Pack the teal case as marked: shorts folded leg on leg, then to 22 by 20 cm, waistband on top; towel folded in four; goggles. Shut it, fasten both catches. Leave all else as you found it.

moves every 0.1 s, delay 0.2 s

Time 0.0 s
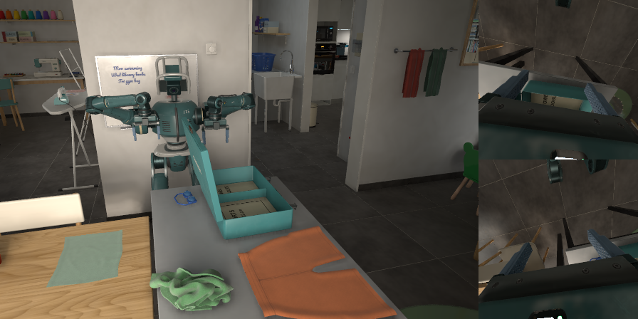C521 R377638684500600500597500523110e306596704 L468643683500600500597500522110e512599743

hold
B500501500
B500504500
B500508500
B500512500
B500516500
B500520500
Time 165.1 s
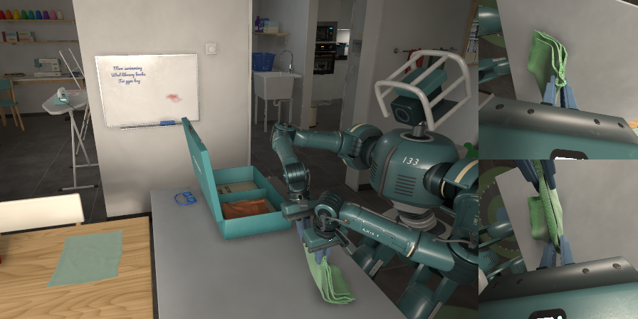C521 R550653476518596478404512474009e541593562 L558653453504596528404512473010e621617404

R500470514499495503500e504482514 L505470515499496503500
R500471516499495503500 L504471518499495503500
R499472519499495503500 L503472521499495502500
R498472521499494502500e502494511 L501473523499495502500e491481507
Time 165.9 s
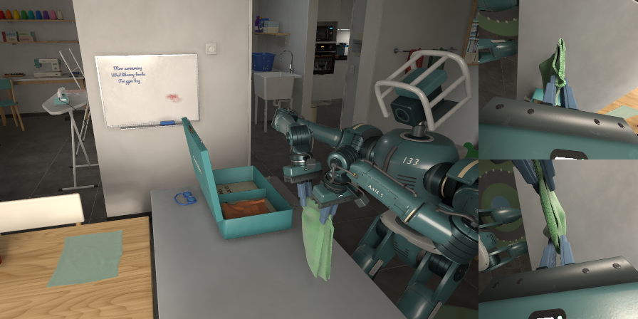C521 R550626489513597478408503460009e544581577 L561627468493597525409503459010e615602408

R496482523500494501500 L498481526500495501500
R496482522499495501500 L498483524500495501500
R496483522499495501500 L498484524499495501500
R496485522500495500500 L498485524499494501500
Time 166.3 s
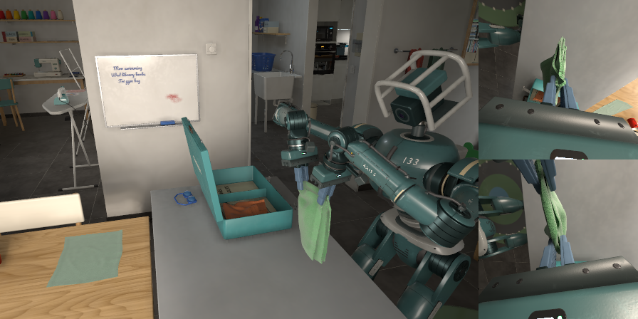C521 R549619498513597478412501453009e545580584 L561619477489597524412501453010e611598413

R496486521500494500500 L498486523500495501500
R495488520500495500500 L498488521500495501500
R497492512500497500500 L498492513
R499497504 L499497505
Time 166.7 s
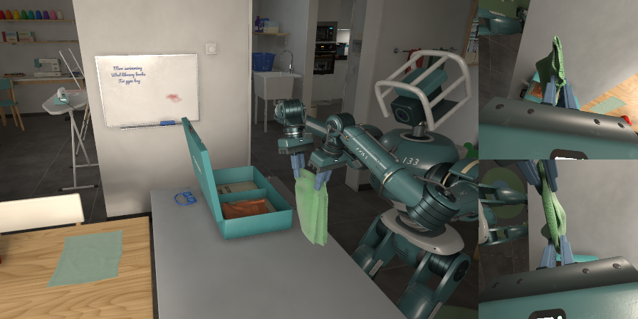C521 R547612508514597478415500447009e547580591 L560613488486597522415500447010e606592420

hold
hold
R500500501500499500500
hold
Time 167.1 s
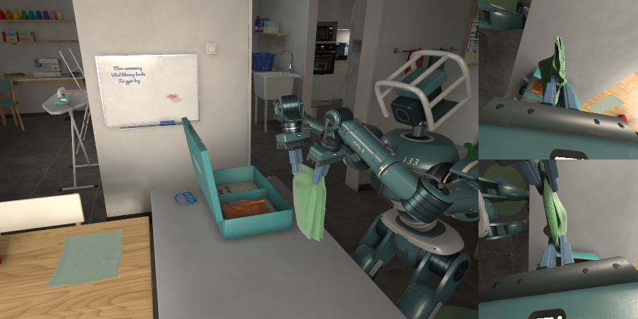C521 R546610511514597478416500445009e548580593 L559611491485597521417500445010e605590423

R500500500
hold
hold
hold
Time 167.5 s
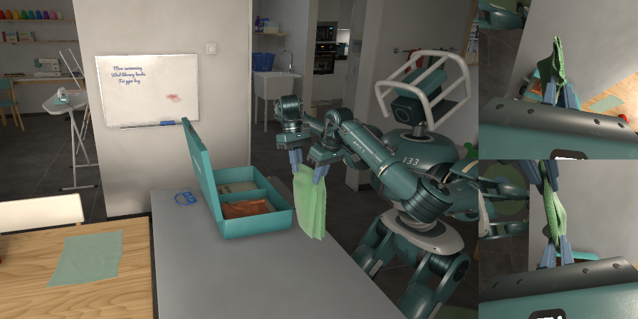C521 R546610511515597478417500445009e548580593 L559611491485597522417500445010e605590423

hold
hold
hold
hold
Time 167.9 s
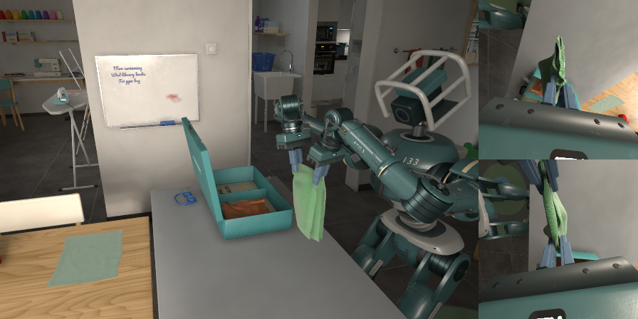C521 R546610511515597478417500445009e548580593 L559611491485597522417500445010e605590423

hold
hold
hold
hold
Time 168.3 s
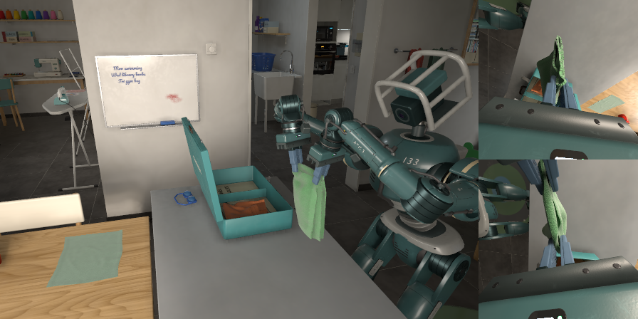C521 R546610511515597478417500445009e548580593 L559611491485597522417500445010e605590423

hold
hold
hold
hold
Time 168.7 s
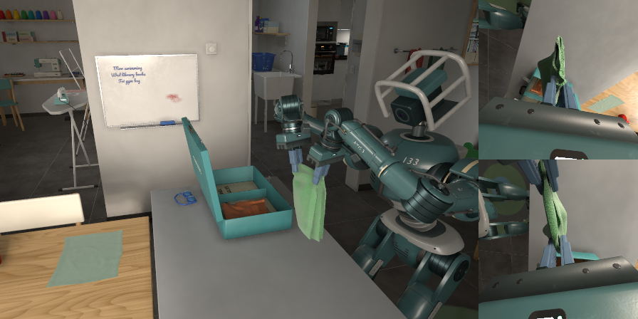C521 R546610511515597478417500445009e548580593 L559611491485597522417500445010e605590423

hold
hold
hold
hold
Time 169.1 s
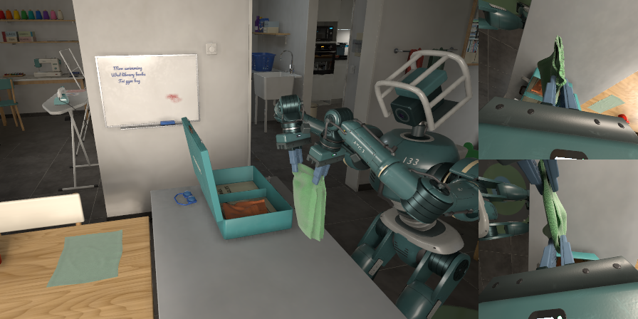C521 R546610511515597478417500445009e548580593 L559611491485597522417500445010e605590423

hold
B500498499
B500496498
B500492497
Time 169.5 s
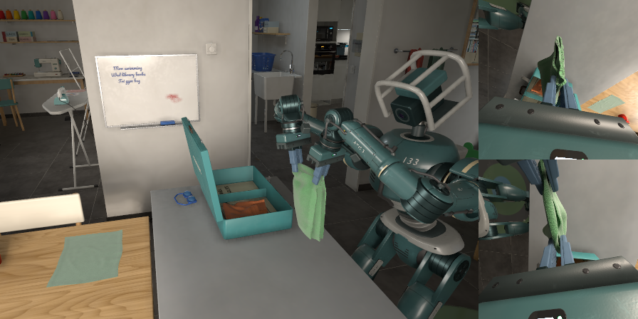C521 R546610511515597478417500445009e548580593 L559611491485597522417500445010e605590423

B500489497
B500486495
B500484494
B500481493
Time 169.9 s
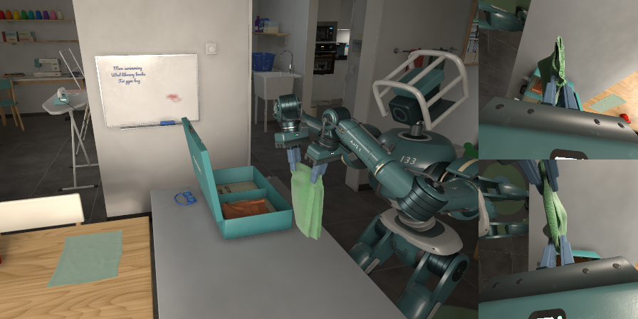C521 R545610514514597478416500445009e547580596 L558611494485597522416500446010e603590426

B500479492
B500476491
B499473490
B499471490
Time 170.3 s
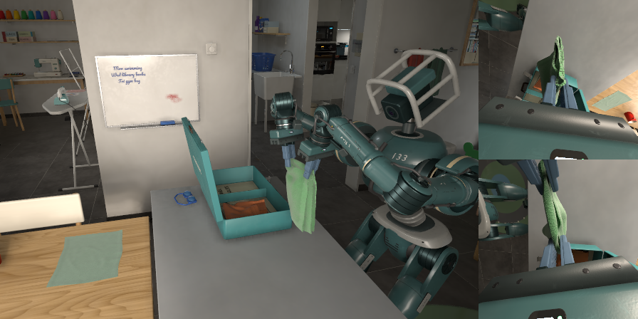C521 R541610525514597478415500447009e544580609 L553611505486597522415500447010e595590436

B499469489
B500467488
B500466487
B500464487
